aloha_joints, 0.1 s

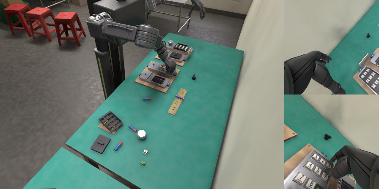R joints 98 0 -124 117 45 -76 127, 393 66 43, 3 0 -100, 99 11 3, 6, tips 12 26 104, 13 51 105, 5 38 53, -9 36 47, -18 35 43. L joints -64 64 92 126 89 -81 10, 328 465 264, 0 0 -100, -100 0 0, 81, tips 13 10 103, 18 -89 104, 3 -90 105, -11 -90 102, -24 -88 86. Torso joints 694. Base. Camera 811 -768 763, -43 55 -72, 79 62 0
[-1.109, 1.112, 1.600, 2.206, 1.555, -1.414, 0.179, 1.00, 0.013, 0.010, 0.103, 0.018, -0.089, 0.104, 0.003, -0.090, 0.105, -0.011, -0.090, 0.102, -0.024, -0.088, 0.086, 1.716, -0.002, -2.157, 2.043, 0.782, -1.321, 2.211, 0.07, 0.012, 0.026, 0.104, 0.013, 0.051, 0.105, 0.005, 0.038, 0.053, -0.009, 0.036, 0.047, -0.018, 0.035, 0.043, 0.694, 0.000, 0.000, 0.000]

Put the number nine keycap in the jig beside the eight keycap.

[-1.109, 1.112, 1.600, 2.206, 1.555, -1.414, 0.179, 1.00, 0.013, 0.010, 0.103, 0.018, -0.089, 0.104, 0.003, -0.090, 0.105, -0.011, -0.090, 0.102, -0.024, -0.088, 0.086, 1.735, 0.006, -2.140, 2.055, 0.802, -1.326, 2.201, 0.08, 0.012, 0.026, 0.104, 0.012, 0.053, 0.105, 0.005, 0.037, 0.056, -0.009, 0.035, 0.050, -0.018, 0.034, 0.046, 0.694, 0.000, 0.000, 0.000]
